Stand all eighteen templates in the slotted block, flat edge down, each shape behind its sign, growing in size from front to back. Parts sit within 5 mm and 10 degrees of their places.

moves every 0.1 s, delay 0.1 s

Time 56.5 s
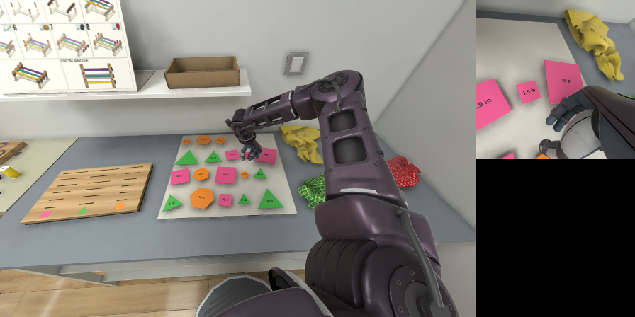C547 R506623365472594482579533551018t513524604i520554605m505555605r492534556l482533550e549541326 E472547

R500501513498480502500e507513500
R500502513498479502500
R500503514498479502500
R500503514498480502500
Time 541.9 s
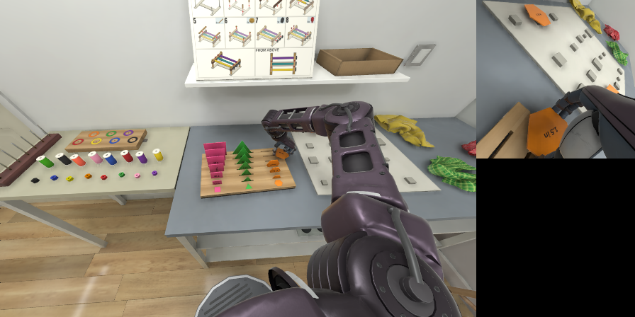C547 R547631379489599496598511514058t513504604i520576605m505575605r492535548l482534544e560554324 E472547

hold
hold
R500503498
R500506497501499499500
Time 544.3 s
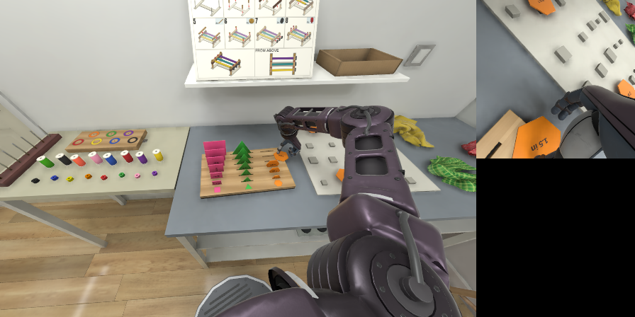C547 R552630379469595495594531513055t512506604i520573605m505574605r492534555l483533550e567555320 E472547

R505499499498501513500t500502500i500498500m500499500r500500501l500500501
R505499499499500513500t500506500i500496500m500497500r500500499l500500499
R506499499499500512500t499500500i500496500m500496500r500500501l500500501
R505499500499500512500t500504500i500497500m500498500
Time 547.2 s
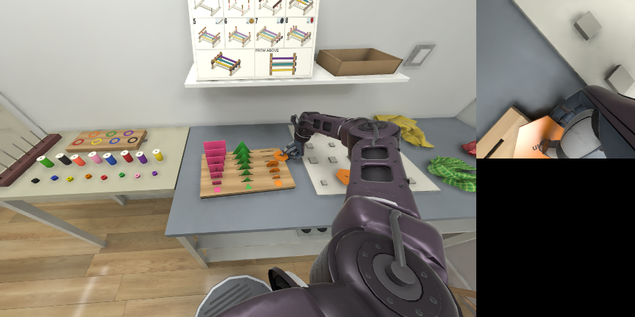C547 R552635379432572491572569509013t513524604i520549605m505550605r492534556l482533550e573561317 E472547

Ri500494500m500495500
Rt500501500i500497500m500498500
Rt500508498i499496498m500497498r500500499
Rt501515496i498494497m500495497r500500497l501500498
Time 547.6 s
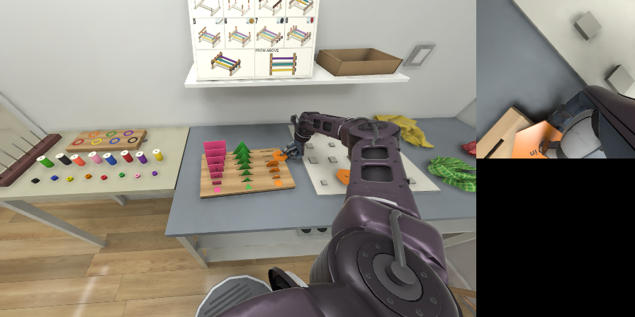C547 R552635379432572491572569509010t513522605i520545606m505545605r492534556l482533550e573561317 E472547

Rt502519494i498493496m499494496
Ri498495497
R500499499t502520494i498493497m500496499r500500498l501500498
R500498499m500497499r500500498
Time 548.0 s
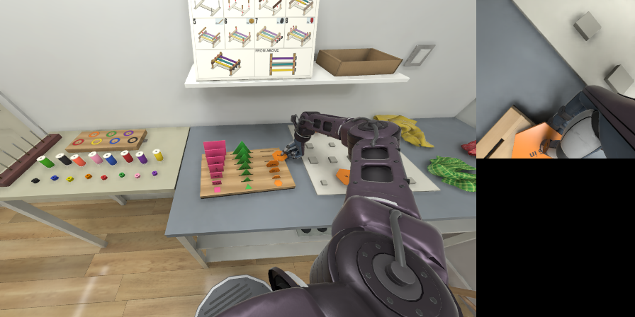C547 R552634379431572491572569509004t512524604i519542606m504541602r492534553l482533548e573561317 E472547

R500496499i499493497r500500498l501500498
R500494499
R499492499t503519494i499495497r500500498l500500498
R499492499
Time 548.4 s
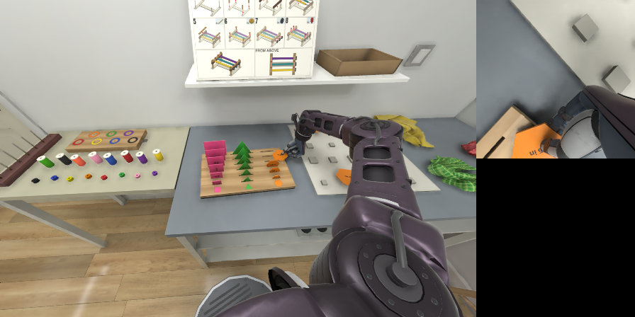C547 R552633379431572491572569509002t512525604i519540605m505540603r492533551l483533546e573561317 E472547

R498492499
R497492498m500497498r500501498l500501499
R496490498
R496487499
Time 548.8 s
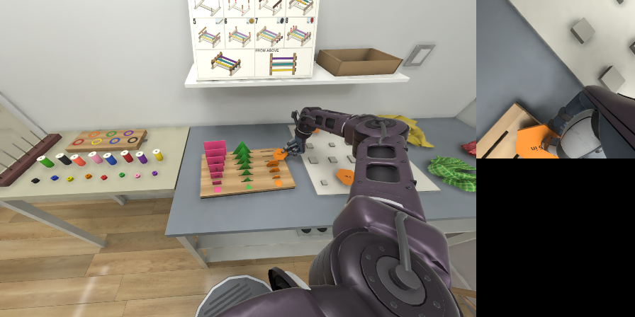C547 R551629379431572491572569509000t512527604i518539604m505540603r492534549l482533544e574559316 E472547

R495483499i500499499r500501499l500501499
R496484499
hold
R499497499t501515495m500496498r499501499
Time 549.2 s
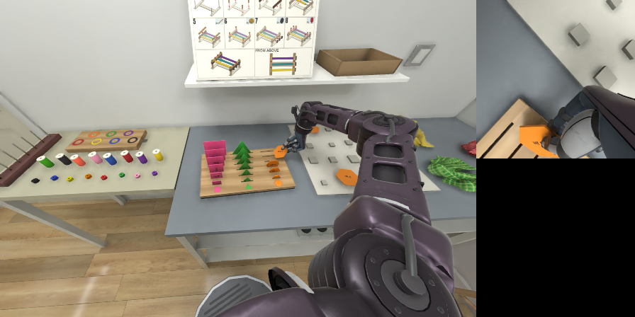C547 R550624379432572491572569509000t513528604i519539604m505540603r492535548l482534543e576557315 E472547

hold
hold
R498498499500497500500t501511496i500501500m499498499l500501500
R497496499500494499500t501509497i501502500m499499500
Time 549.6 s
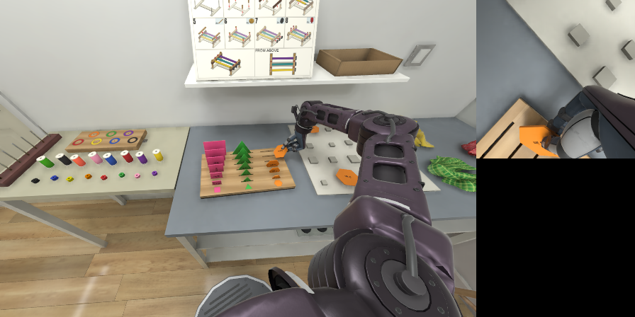C547 R550624379432572491572569509000t512528604i519539604m506540603r491536547l482535543e576557315 E472547

R495494500501490498500t501507498i501503501
R493493501501486497500t500506499
R492494501501483497500t500504499
R491494501501481497500r500500501l500499501
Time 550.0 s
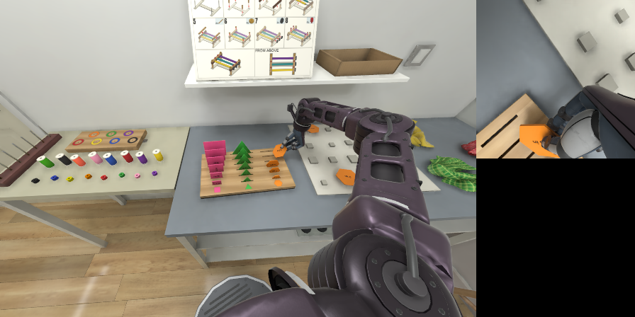C547 R548622379436574481572567520000t512528604i519540605m505541603r491536547l482535543e574556316 E472547

R490495501502481497500t500503499
R491495500502481496500m500499499r500500502l501499502
R491495500502481496500e492495506
R490495500502480497500t500505499i501500500m500497499r500499501e492496505
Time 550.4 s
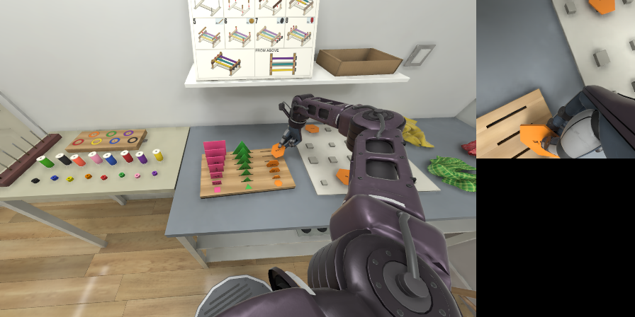C547 R545620379447578467567563540000t512528604i519540605m505541603r491536549l482534544e571556318 E472547

R491496500502480497500r500499501e492497504
R491496500502481497500l500500501e494499503
R491497500503481497500e494497503
R490497500503481497500
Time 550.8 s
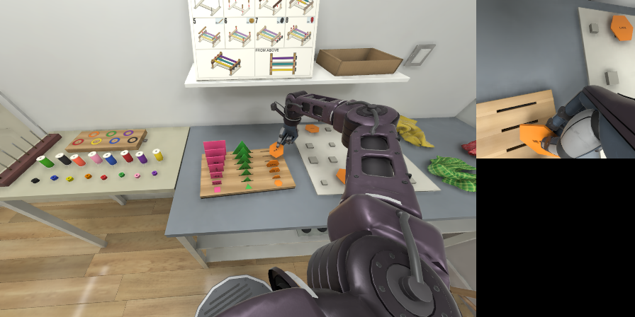C547 R542619379460581457556559559000t512528604i520540605m505540603r491535550l482534545e568554320 E472547

R490498499503481498500
R490500499503481498500
R491501499504480498500
R491500499504480498500
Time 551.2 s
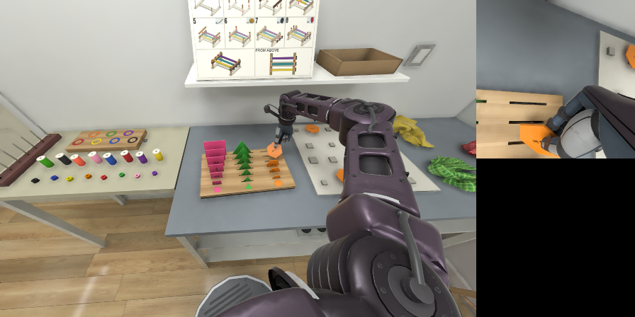C547 R539619379476584451539554574000t512528604i520540605m505540604r491535550l482534546e566553321 E472547

R491500499504481499500
R490500499504481499500
R491500499504481499500
R491500499504481499500
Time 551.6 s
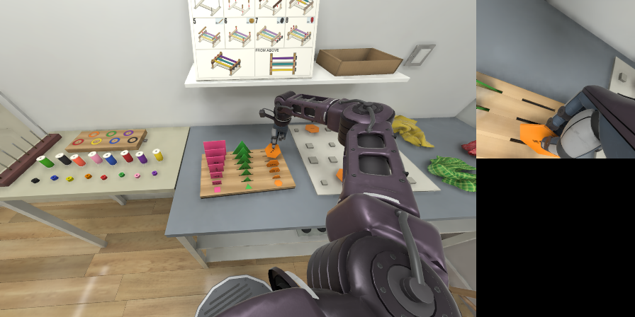C547 R536619379491587452519549585000t512528604i520540605m505540604r491535550l482534546e566553321 E472547

R492502499503483500500
R492503499503485500500
R494504499502489500500
R496503499502493500500
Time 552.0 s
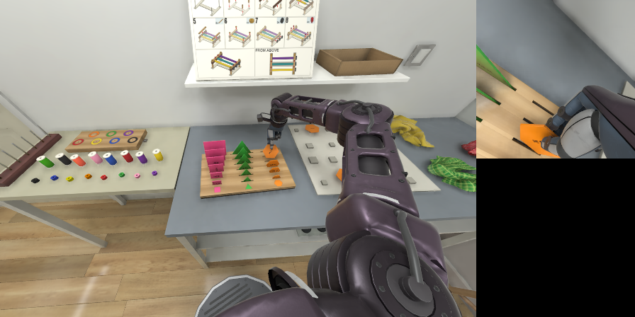C547 R533620379502589455499546589000t512528604i520540605m505540604r491535550l482534546e566554321 E472547

R498502498501497500500
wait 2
R500499499500500500500
hold
Rt501506498r500500501
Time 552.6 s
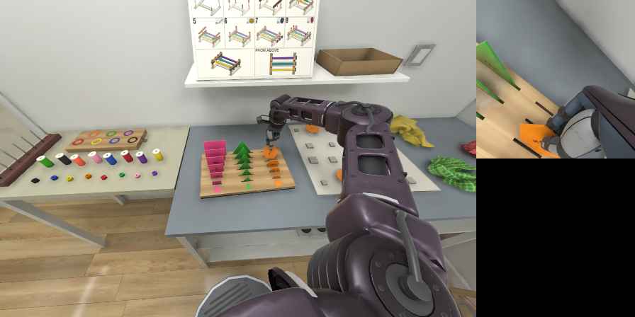C547 R533621379504589456495545589000t512528604i520540605m505540604r491535550l482534546e566554321 E472547

R500501499498498500500
R500505498495495499500
R499507498495494499500
R499506498497496499500
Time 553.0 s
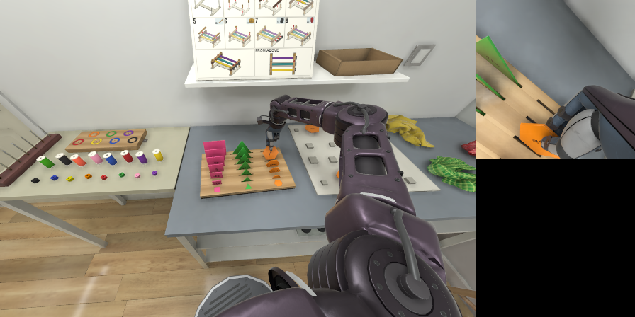C547 R533623379507587452491548587000t513528604i520540605m505540604r491535551l482534546e564555322 E472547

R500503499
R500502499
R500501497504500500500
R500499493511500501500
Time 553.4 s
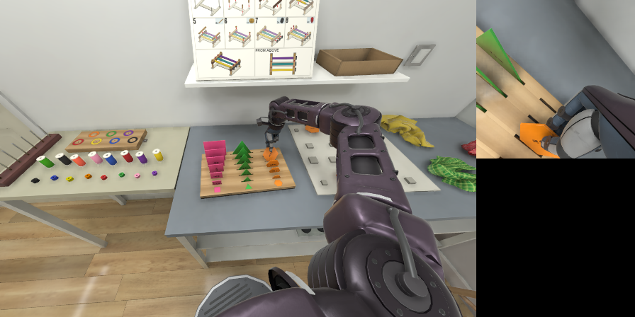C547 R533624379508587451490550586000t513528604i520540605m505540604r491535551l482534546e562556323 E472547

R502496490517500502500
R502495488519500503500
R501496488519500503500
R500498488519500502500
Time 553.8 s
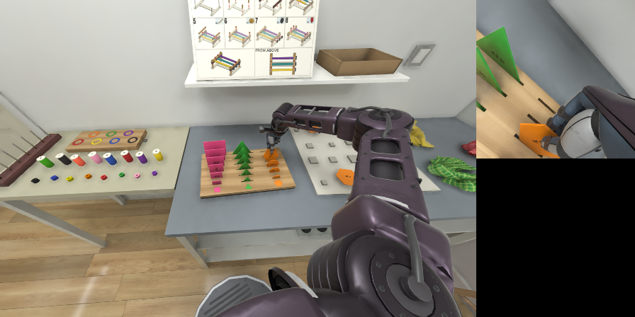C547 R533624376506596471489529595000t513528604i520540605m505540604r491535551l482534546e573554317 E472547

R500499488519500502500
R501501488519500503500
R500502490514500503500
R500503494507500501500
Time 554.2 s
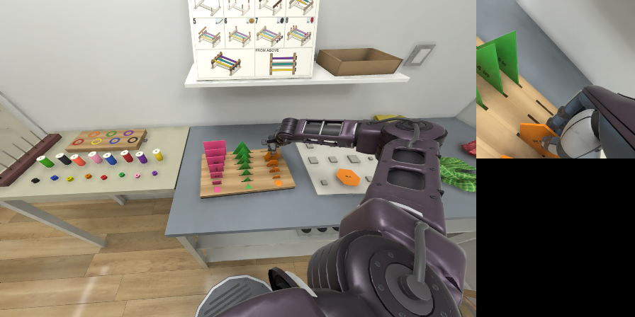C547 R534624373502600497488503599000t513528604i520540605m505540604r491535551l482534546e583556310 E472547

R499502498502500500500
hold
hold
hold
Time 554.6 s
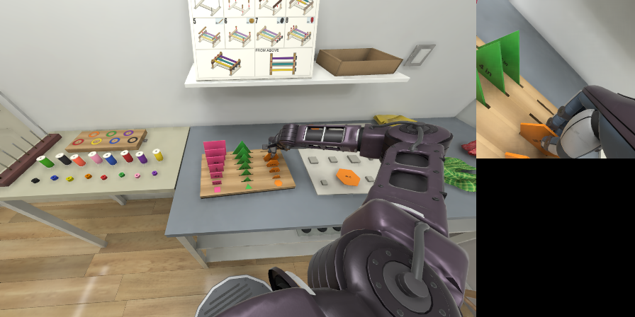C547 R534625372502600500488500599000t513528604i520540605m505540604r491535551l482534546e585557308 E472547

Rt500503500m500499500
Rt499500500m500499500
Rt500498500i500502501m500502500
Rt500496500i501504501m500504500
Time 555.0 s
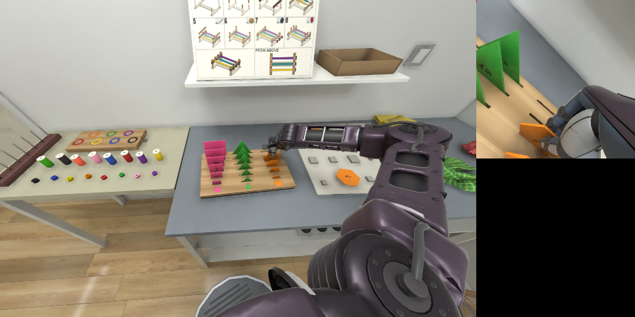C547 R534625372502600500488500599001t512527605i520540605m505540604r491535551l482534546e585557308 E472547

Rt500495499i500512500m500510500r500500501l500500501
Rt500497500i500512501m500509501r500499502l500499502
Rt500502500i500509500m500507501r500499503l501499502
Rt500504500i500503500l501499502
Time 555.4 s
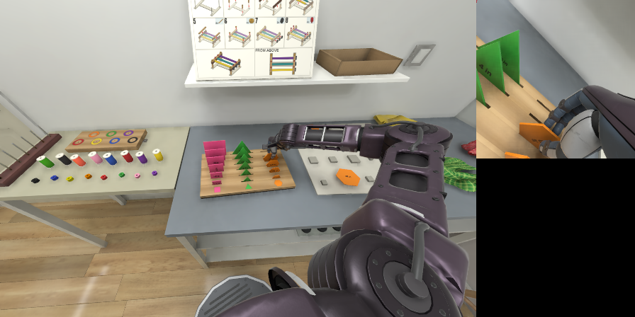C547 R534625372502600500488500599015t512523604i520551606m505549604r491534552l482534547e585557308 E472547

Rr500500502l501499502
Rt500502500
R499498499r500500501
R499496499r500500501l500500501
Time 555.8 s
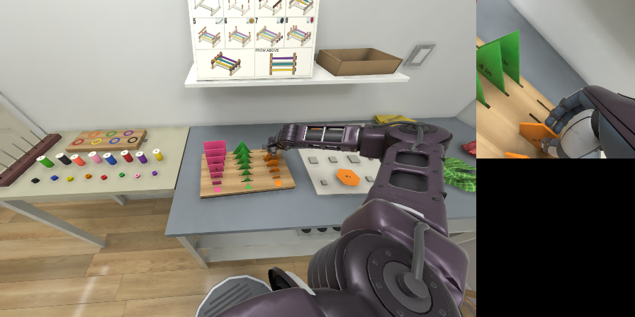C547 R534625372502600500488500599012t512527604i520552606m505551605r492534555l482532549e585557308 E472547

R500495500
R500495500
R500496499
R499496499
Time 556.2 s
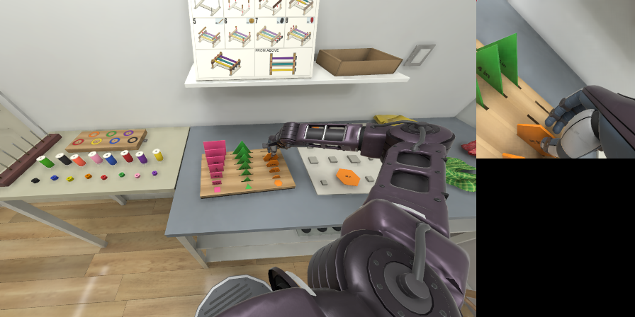C547 R534623372502600500488500599012t512527604i520552606m505551605r492534555l482532550e585556308 E472547

R499493499t500488500i500512500m500513501
R499489499t500476500i499522500m500525500
R499486499t500470500i499529500m500531500
R499484499m500523500
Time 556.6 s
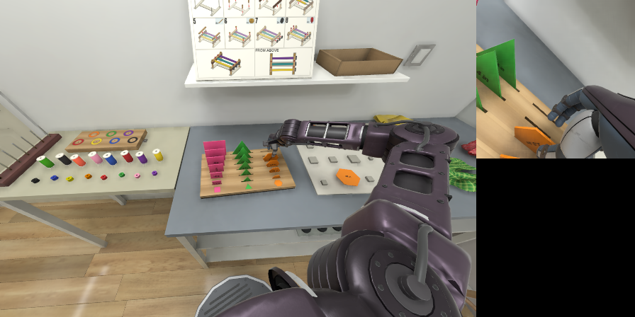C547 R534620372501600500488500599043t512512605i520567606m506568606r492534555l482532550e586556307 E472547

R499487499t500486499i500512499
Ri500505499
hold
Ri500502500
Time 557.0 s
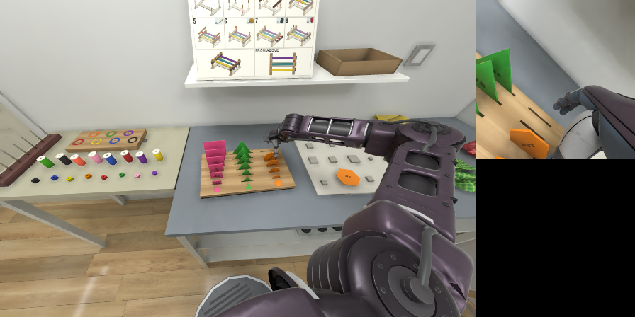C547 R534616372502600500488500599079t512493604i520585605m506585606r492534555l482532550e586555306 E472547

hold
B500499500
B497493504
B493481511
B489468518
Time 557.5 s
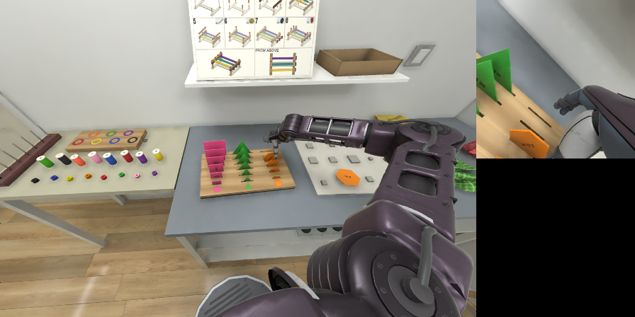C547 R534616372502600500488500599080t512493604i520586605m506585606r492534555l482532550e587555306 E472547

B486457523
B484451527
B484449528
B485453526
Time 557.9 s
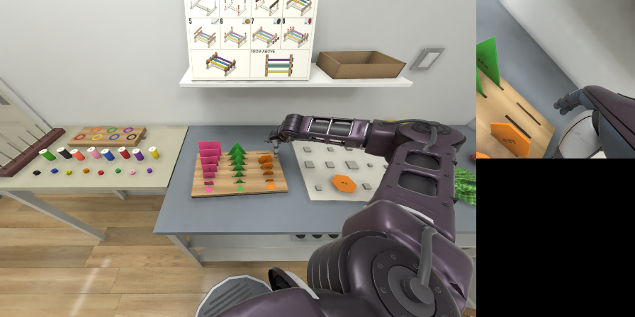C547 R534616372502600500488500599080t512493604i520586605m506585606r492534555l482532550e586555306 E472547

B487461522
B490472516
B495486508
B497492505
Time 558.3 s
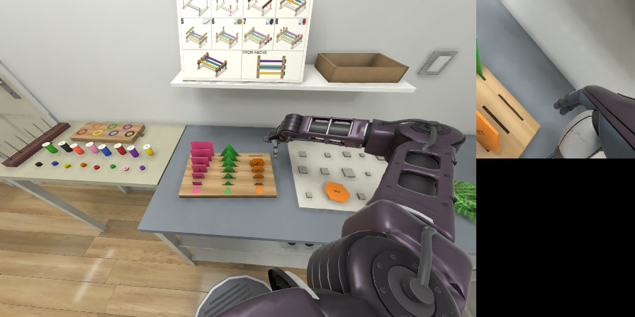C547 R533616372501600500488500599080t512493604i520586605m506585606r492534555l482532550e585555306 E472547

B493486509
B486473517
B480461523
B477453527
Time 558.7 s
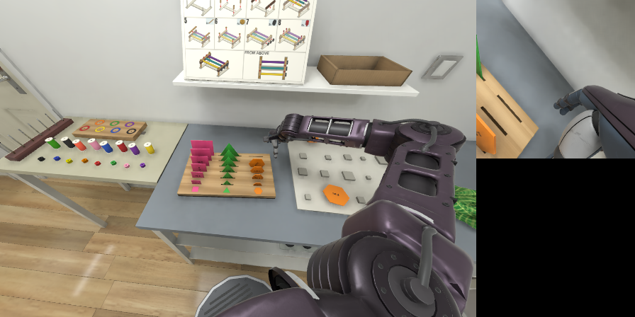C547 R535616372502600500488500599080t512493604i520586605m506585606r492534555l482532550e589555306 E472547

B476450529
B477453528
B481461523
B486472516
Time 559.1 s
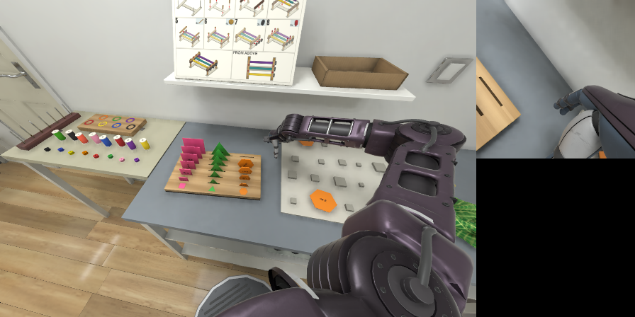C547 R533616372501600500488500599080t512493604i520586605m506585606r492534555l482532550e585555306 E472547

B493486508
B495492505
B490486510
B481472519
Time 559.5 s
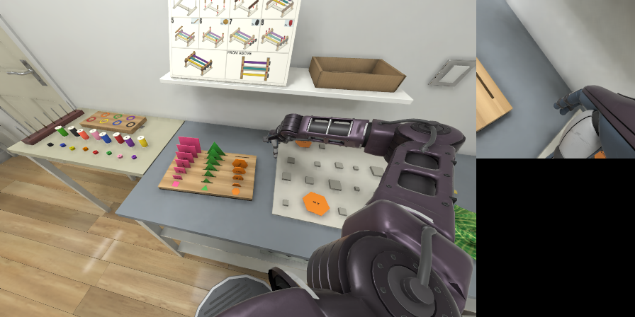C547 R533616372502600500488500599080t512493604i520586605m506585606r492534555l482532550e586555306 E472547

B473460526
B469453529
B468453530
B471457527
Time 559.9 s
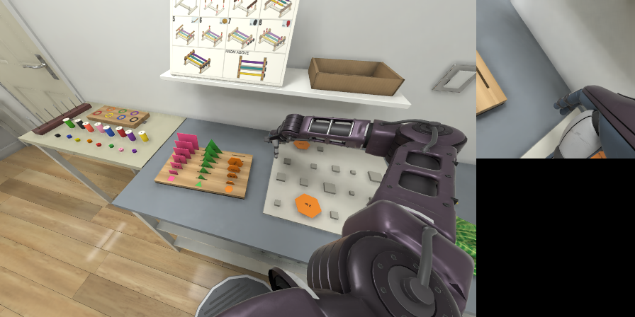C547 R534616372501600500488500599080t512493604i520586605m506585606r492534555l482532550e586555306 E472547

B477466522
B486478514
hold
hold
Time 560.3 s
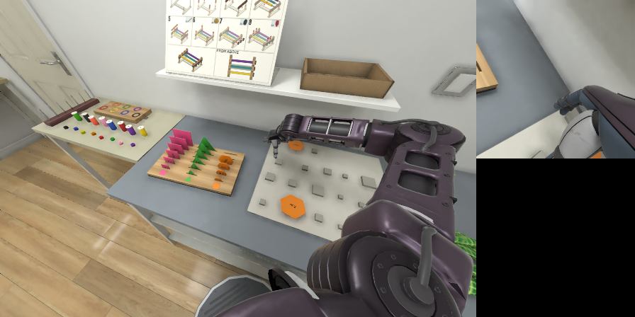C547 R533616372501600500488500599080t512493604i520586605m506585606r492534555l482532550e585555307 E472547

hold
hold
hold
hold
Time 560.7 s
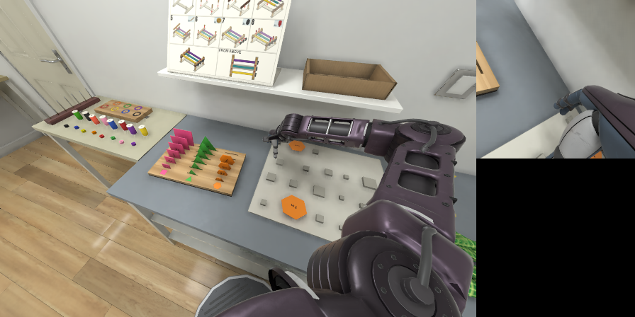C547 R534616372502600500488500599080t512493604i520586605m506585606r492534555l482532550e587555306 E472547

hold
hold
R505501503500502500500
R513503508500504500500
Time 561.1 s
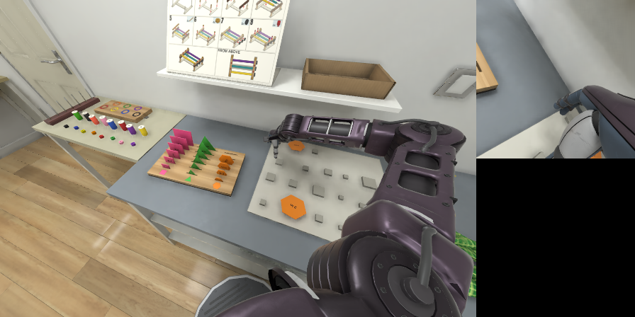C547 R534616372502600500488500599080t512493604i520586605m506585606r492534555l482532550e586555306 E472547

R523506516500507500500
R530508521501509500500
R537511526501511500500
R541512528501512500500
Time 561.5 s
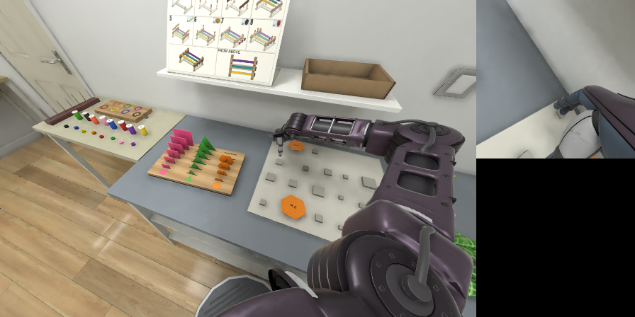C547 R542619378501600500497500600080t512493604i520586605m506585606r492534555l482532550e586556306 E472547

R542512529501513500500
R542512529501513500500
R539511527502512500500
R534510523502510500500
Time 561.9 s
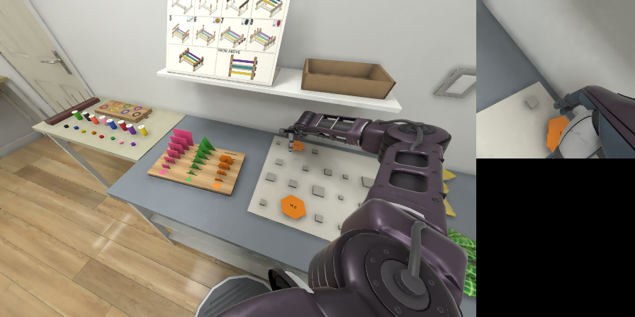C547 R558624389501600500514499599080t512493604i520586605m506585606r492534556l482532550e584557309 E472547

R525509517501508500500
R516507511501505500500
R507503506
hold
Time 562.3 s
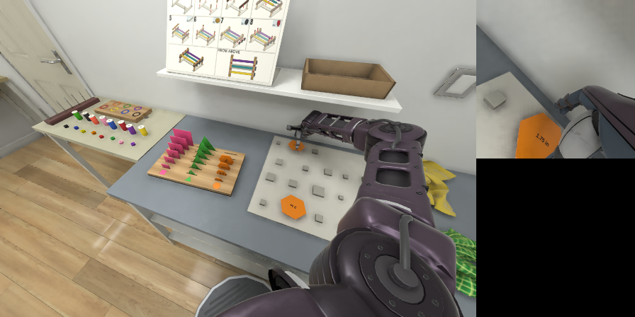C547 R569628397500600502525498597080t512493604i520586605m506585606r492534556l482532550e579560312 E472547

hold
hold
R500505498500501500500
R500510497
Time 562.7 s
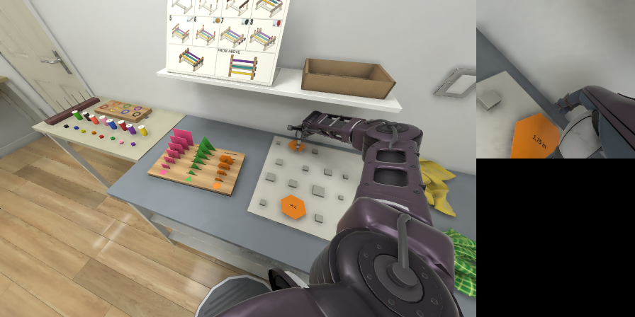C547 R570628398500600502525498597080t512493604i520586605m506585606r492534556l482532550e579560313 E472547

R500514496500502499500
R499513496e496503503
R499509497e496502504
R499504499e497500502
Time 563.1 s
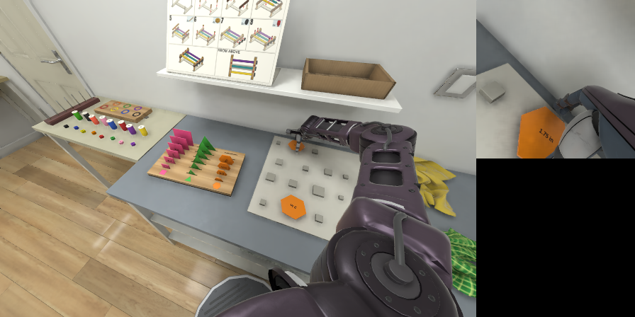C547 R570633397501600502527498596080t512493604i520586605m506585606r492534556l482532550e578561313 E472547

hold
R499500499
hold
hold
Rt500507500i500496500m500496499
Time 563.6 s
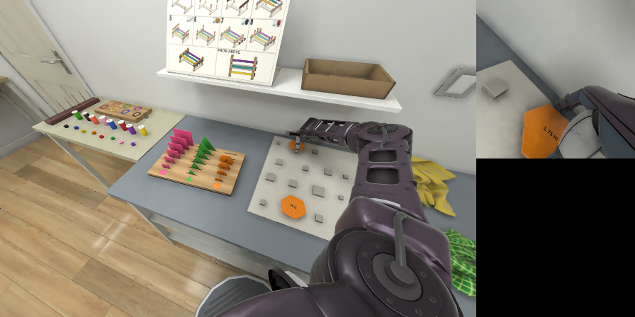C547 R570634397501600502527498596080t512493604i520586605m506585606r492534556l482532550e577561314 E472547

R500500498
Ri500496500m500496500
R500499499499500501500t500503500i500496500m500494500
R499499499i501500500m500499500
R499499499500500500500t500508501i500498500m500498500r500500499l500500499
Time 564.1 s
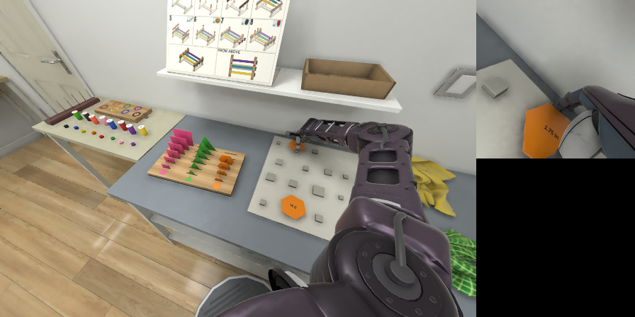C547 R570635397501600502527498596070t513498604i520581605m506581605r492534556l482532550e577561314 E472547

Rt500512501m500497500r500500497l501500498
Rt500510501i499497501
Ri500496501m500495500l501500498
R499498499i500495501r500500498l500500498
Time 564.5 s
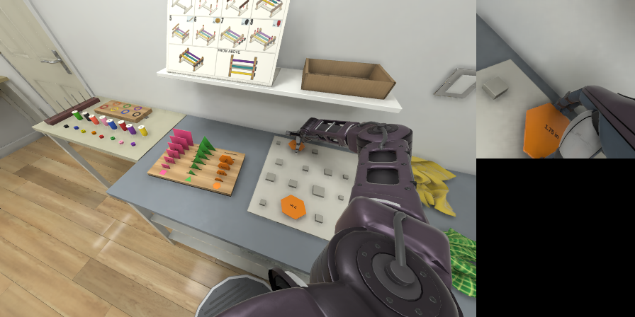C547 R570635397500600502527498596069t512501604i520582605m506582605r492534553l483533548e577561314 E472547

R499496500r500500498l500500498
R499492500
R499488499r500500498l500501498
R499484498
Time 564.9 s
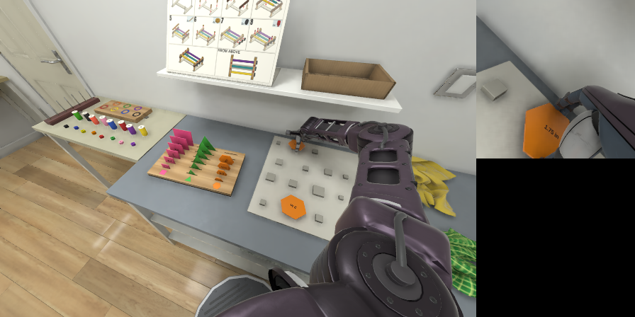C547 R570633397501600502527498596069t512500604i520581606m506582605r492533551l482533546e577561314 E472547

R499481499
R500483499
Rr500501499l500501499
hold
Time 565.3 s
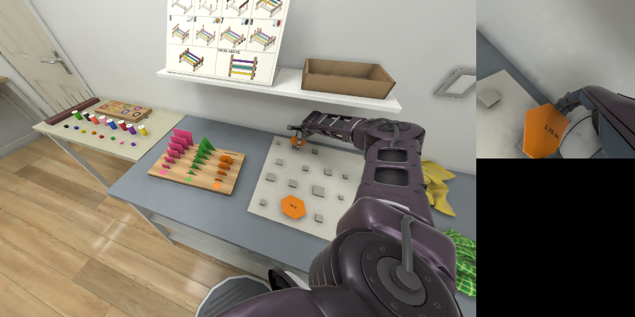C547 R570627397501600502527498596069t512500604i520581606m506582605r492533550l482534545e579559312 E472547

R499499499
hold
R498499498t501509500r500501499
R494498495500502500500
R489497491500506500500
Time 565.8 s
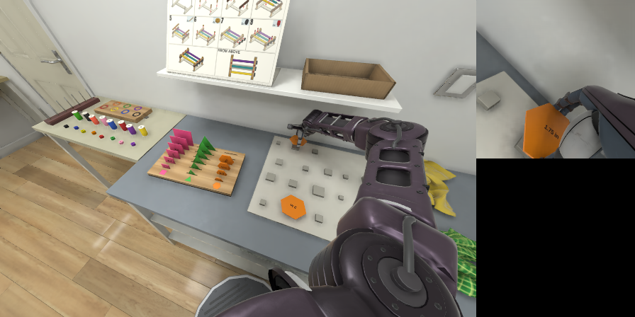C547 R570627397501600502527498596069t513500604i520581606m506582605r492535549l482534544e580558312 E472547

R481495484499510500500
R474495479498514501500
R468494474497517501500
R465495472497519502500
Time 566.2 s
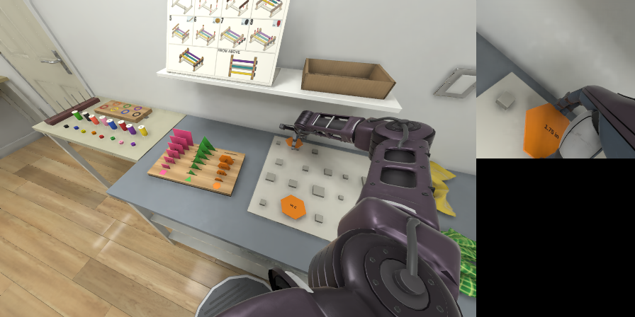C547 R562625390500600500542500591068t513500604i520581605m506582605r492535548l482534544e581557311 E472547

R464496471498520502500
R464497470497521502500
R464498470497521502500e485495513
R463500470497520502500e481491515
